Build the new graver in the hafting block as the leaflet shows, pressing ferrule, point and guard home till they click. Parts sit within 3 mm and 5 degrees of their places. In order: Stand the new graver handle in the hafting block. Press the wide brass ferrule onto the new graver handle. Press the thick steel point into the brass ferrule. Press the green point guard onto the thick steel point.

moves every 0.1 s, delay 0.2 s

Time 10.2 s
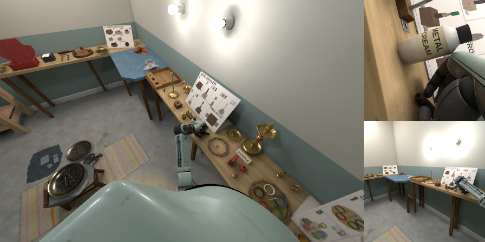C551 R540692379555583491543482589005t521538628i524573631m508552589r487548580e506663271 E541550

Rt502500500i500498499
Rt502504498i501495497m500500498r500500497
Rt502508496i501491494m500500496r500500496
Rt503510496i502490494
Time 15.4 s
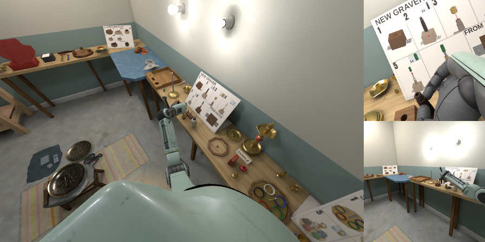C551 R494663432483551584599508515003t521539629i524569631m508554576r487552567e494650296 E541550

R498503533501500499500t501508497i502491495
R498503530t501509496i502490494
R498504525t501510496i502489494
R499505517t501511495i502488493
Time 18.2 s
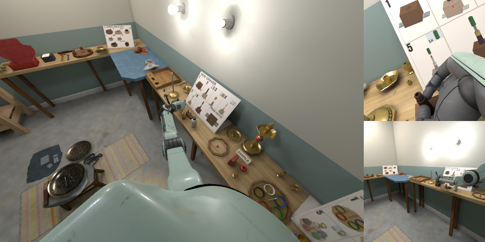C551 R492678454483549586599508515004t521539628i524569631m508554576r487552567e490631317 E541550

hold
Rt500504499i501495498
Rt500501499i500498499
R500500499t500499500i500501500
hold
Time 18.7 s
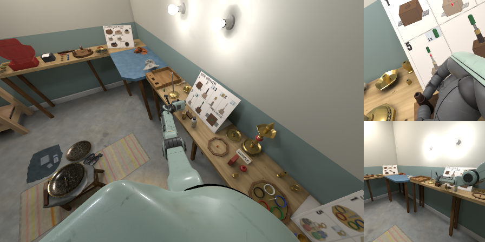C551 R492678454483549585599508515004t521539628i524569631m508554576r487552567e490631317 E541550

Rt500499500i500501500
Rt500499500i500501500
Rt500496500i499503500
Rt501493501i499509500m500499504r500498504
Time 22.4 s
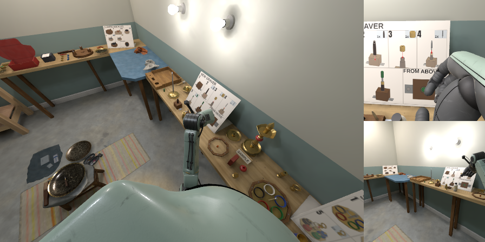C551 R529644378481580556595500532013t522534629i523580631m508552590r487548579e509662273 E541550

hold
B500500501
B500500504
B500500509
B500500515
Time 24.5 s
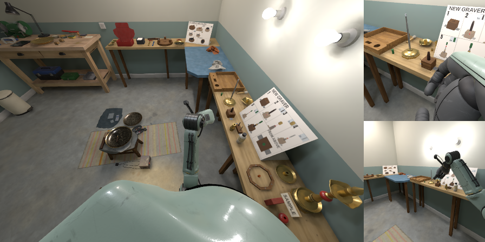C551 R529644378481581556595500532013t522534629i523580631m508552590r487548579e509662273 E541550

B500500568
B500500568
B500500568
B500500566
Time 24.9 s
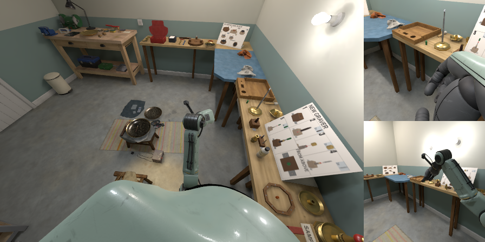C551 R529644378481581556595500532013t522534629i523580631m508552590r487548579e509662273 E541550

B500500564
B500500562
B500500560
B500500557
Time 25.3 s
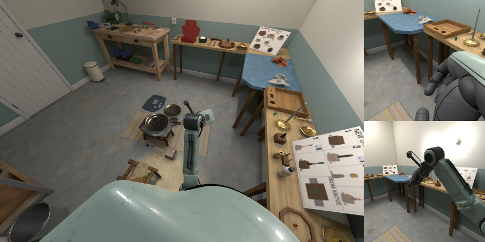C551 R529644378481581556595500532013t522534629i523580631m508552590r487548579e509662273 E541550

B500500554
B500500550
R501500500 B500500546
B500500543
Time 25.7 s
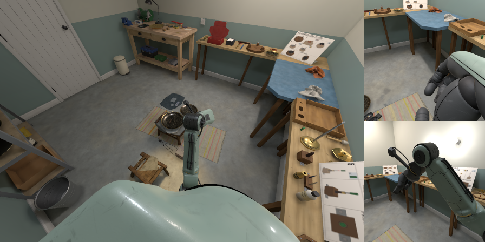C551 R529644378481581556595500532013t522534629i523580631m508552590r487548579e509662273 E541550

B500500538
B500500533
B500500528
R501499499 B500500523
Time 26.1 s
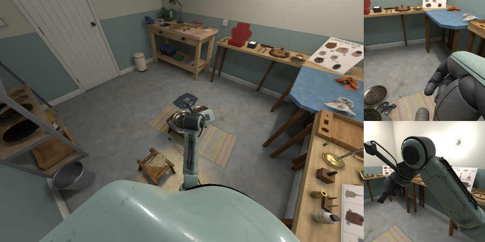C551 R529644378481581556595500532013t522534629i523580631m508552590r487548579e509662273 E541550

B500500518
R501500500500501500500 B500500513
B500500507
B501500501
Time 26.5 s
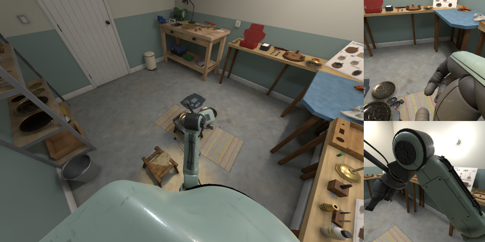C551 R529644378482581556595500531013t522534629i523580631m508552590r487548579e509662273 E541550

B506500497
B514500494
B523500492
B530500489
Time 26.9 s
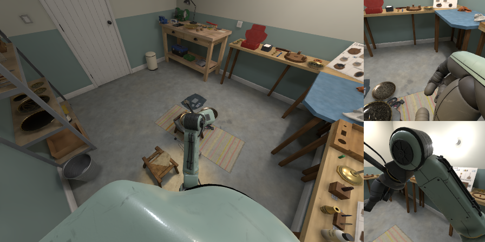C551 R530644378482581556595499531013t522534629i523580631m508552590r487548579e510662274 E541550

B537499486
B543499483
B549499483
B553499482
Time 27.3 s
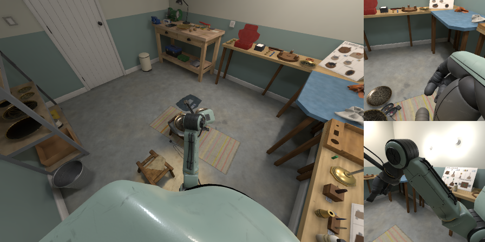C551 R530644378482581556595499531013t522534629i523580631m508552590r487548579e510662273 E541550

B557499480
R501500500 B560499479
B560499479
B560499478
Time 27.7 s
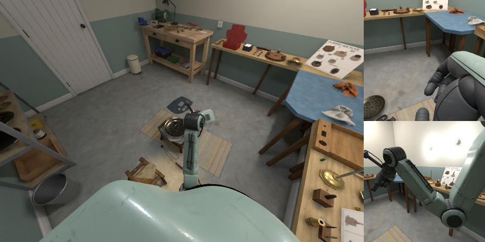C551 R530644378482581556595500531013t522534629i523580631m508552590r487548579e510662273 E541550

B560499478
B558499479
B554499480
B549499482
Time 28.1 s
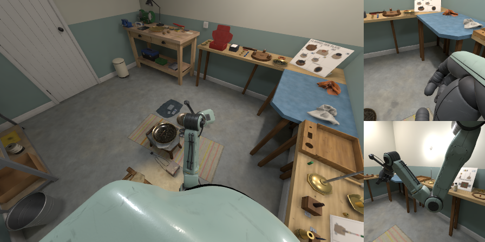C551 R530644378482581556595500531013t522534629i523580631m508552590r487548579e509662273 E541550

B544499484
B539499487
B532499490
B524500492
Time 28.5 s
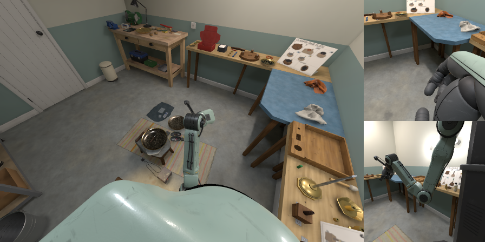C551 R529644378482581556595500531013t522534629i523580631m508552590r487548579e509662273 E541550

B516500495
B508500497
hold
hold
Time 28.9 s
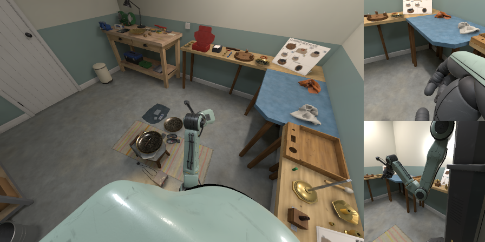C551 R529644378482581556595500531013t522534629i523580631m508552590r487548579e509662273 E541550

hold
hold
hold
E493499
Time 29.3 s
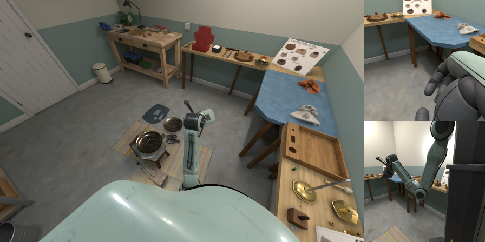C551 R530644378482581556595500531013t522534629i523580631m508552590r487548579e509662273 E541550

E474497
E445494
E415490
E387487
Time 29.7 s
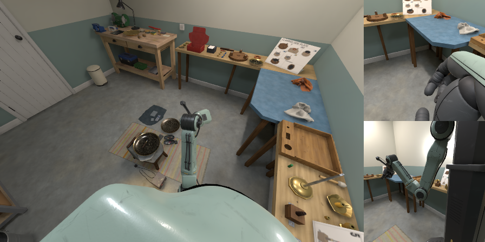C550 R515644380476581554591500541013t522534629i523580631m508552590r487548579e505662274 E536550

E365484
E350482
E343482
E345482
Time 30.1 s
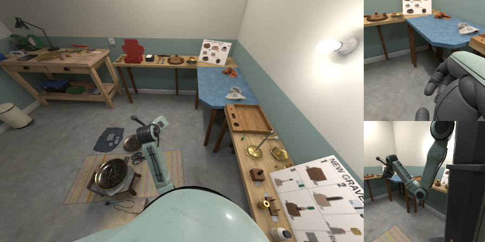C546 R434645365451581534556500583013t522534629i523580631m508552590r487548579e482664269 E504546

E355483
E374485
E399488
E429492
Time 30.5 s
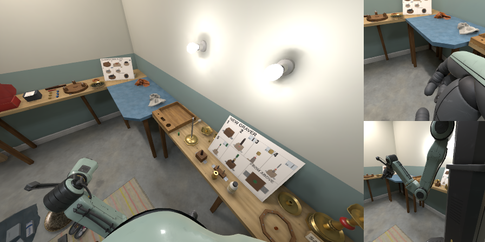C542 R366647296441581497494500600013t522534629i523580631m508552590r487548579e462665250 E466542

hold
hold
hold
hold
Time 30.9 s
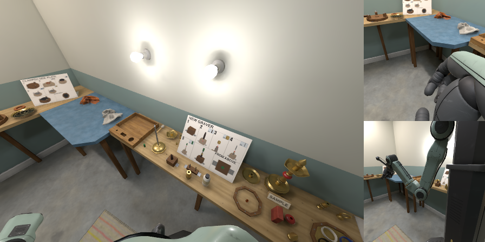C540 R354648262443581483471500596013t522534629i523580631m508552590r487548579e458666240 E452540

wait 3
R504498504500500499500
R509496509501500498500
R517497519502501497500
R524500527502502495500
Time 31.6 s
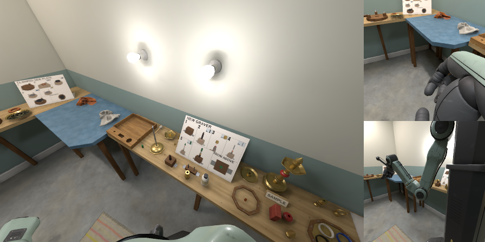C540 R355647263444581483470500595013t522534629i523580631m508552590r487548579e458666240 E452540

R530502533502502493500
R533504536503502493500
R534505537503502493500
R534506538503502492500
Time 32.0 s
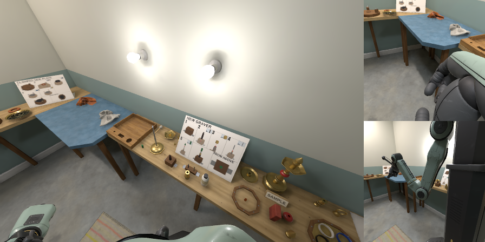C540 R367647275451586487472499596013t522534629i523580631m508552590r487548579e462667244 E452540

R534507537503502492500
R534506537503502492500
R534506537503502492500
R534507537503502492500
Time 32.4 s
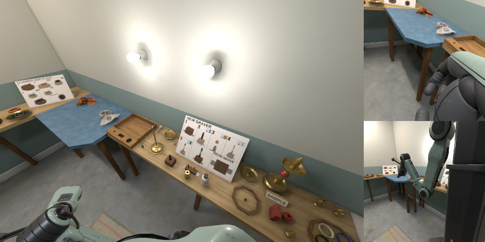C540 R383650292460591491474498597013t522534629i523580631m508552590r487548579e467668248 E452540

R533507537503502492500
R533507537503503492500
R533507537503503492500
R533507537503502492500
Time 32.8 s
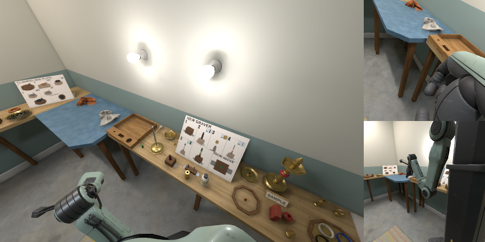C540 R398653309471596496477497597013t522534629i523580631m508552590r487548579e471668253 E452540

R533506537503502492500
R533507538503503491500
R533507538502503491500
R533507537502502492500
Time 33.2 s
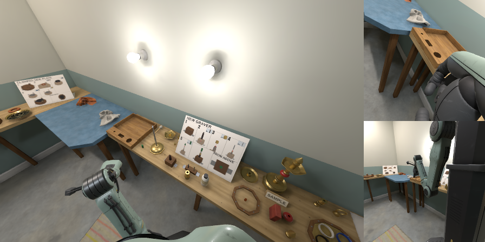C540 R414657326482598500479497598013t522534629i523580631m508552590r487548579e473667257 E452540

R533507537503502492500
R533507537503503491500
R533507537503503491500
R533508537503502492500
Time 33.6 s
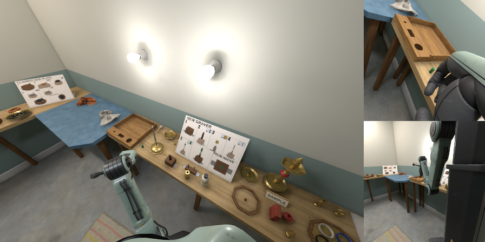C540 R430660343495600503482497598013t522534629i523580631m508552590r487548579e475666264 E452540

R534508537503502492500
R535508536503503492500
R535508536503503492500
R534508536503502492500
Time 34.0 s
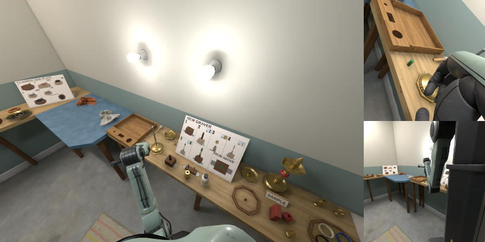C540 R446664359507600505485496599013t522534629i523580631m508552590r487548579e477665270 E452540

R534509536503502492500
R534510536503502491500
R532511537503502490500
R530512538503503490500
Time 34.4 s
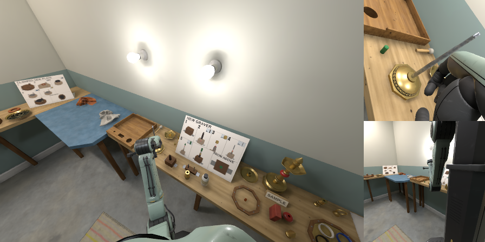C540 R462668375520598507488495599013t522534629i523580631m508552590r487548579e480663276 E452540

R528515539503503488500
R525518540503503486500
R519521540504504485500
R515522538504504485500
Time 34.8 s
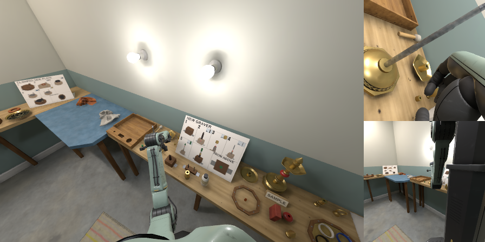C540 R477674392536593508491495599013t522534629i523580631m508552590r487548579e480659284 E452540

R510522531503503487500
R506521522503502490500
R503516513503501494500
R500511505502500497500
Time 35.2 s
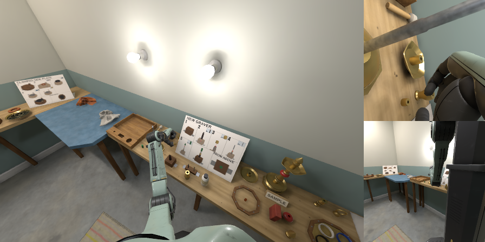C540 R485683407555583507496494600013t522534629i523580631m508552590r487548580e478654292 E452540

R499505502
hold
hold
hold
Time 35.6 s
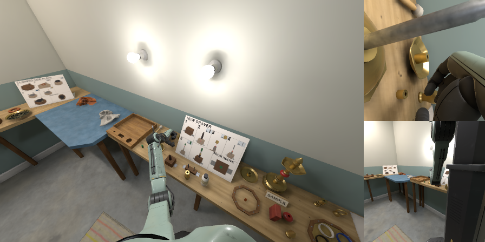C540 R486687410559581508496492600013t522534629i523580631m508552590r487548579e477654292 E452540

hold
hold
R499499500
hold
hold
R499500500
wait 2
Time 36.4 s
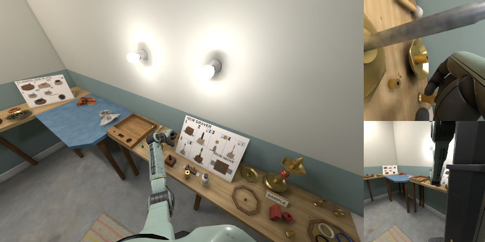C540 R485687410558581509496492600013t522534629i523580631m508552590r487548579e477654292 E452540

R498499499500498501500
R496499498499496502500
R495500498499493504500
R493500498499490507500
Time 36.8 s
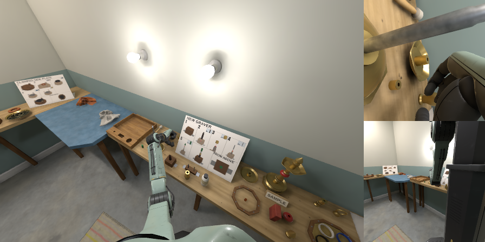C540 R484687410557582510493492599013t522534629i523580631m508552590r487548579e478655291 E452540

R491500499498488508500
R490499500498486509500
R489500501498486509500
R490501501497486508500
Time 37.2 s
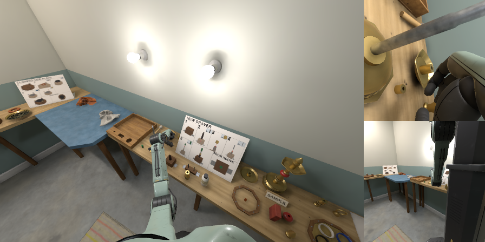C540 R480687410545588518476493597013t522534629i523580631m508552590r487548579e481657289 E452540

R490502501497487508500
R490503500497488508500
R491507500497491506500
R493511499498495504500
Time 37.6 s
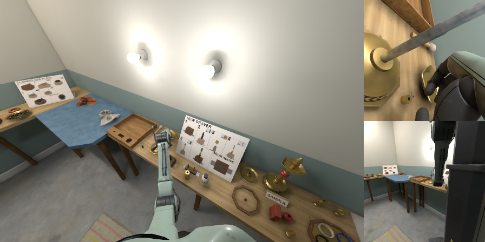C540 R474688410530593521458493590013t522534629i523580631m508552590r487548579e484657290 E452540

R496513499499497502500
R498513499
R499511499
R499509499
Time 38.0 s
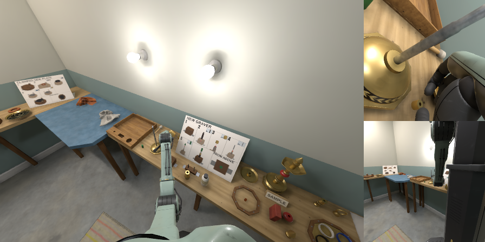C540 R472694410526594521453494588013t522534629i523580631m508552590r487548579e485657290 E452540

R500506500
R500502500
hold
hold
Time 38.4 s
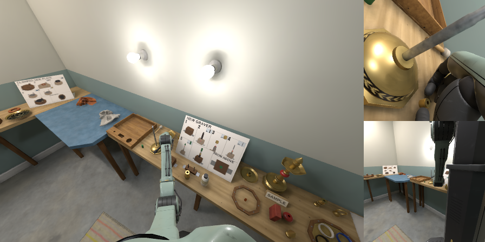C540 R472696410526594521453493588013t522534628i523580631m508552590r487548579e485657289 E452540

Rt500503501i500496500
Rt500504501i500494500
hold
Rt501503500i501494500
Ri501494500
Ri501494500
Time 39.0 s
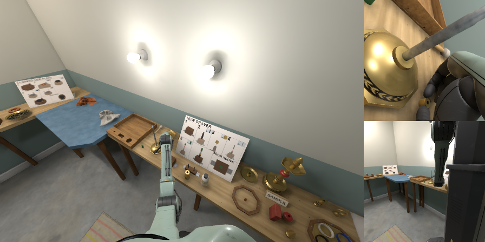C540 R472696410526594521453493588007t522537629i524574631m508552590r487548579e485657289 E452540

Rt500502500i500495500
Rt500500499i500498499
Rt501504497i501496497m500500497r500501497
Rt501507496i502493495m500499496r500500496
